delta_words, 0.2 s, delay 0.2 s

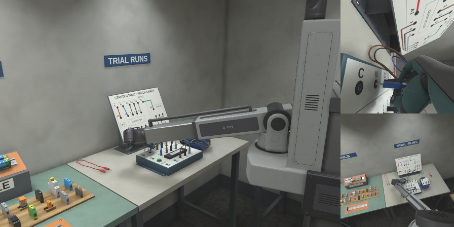R -94 589 1478, 71 66 25, -12 -24 96, 0, tips 17 40 104, 21 50 101, 7 33 70, -8 29 64, -17 31 57. Base. Camera 667, 0 26 97, 100 1 0

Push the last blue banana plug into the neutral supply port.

R left 9 down 3 near 4 tipnear 1 tipleft 3t501506497i500495497m500500500r500500499l501500501
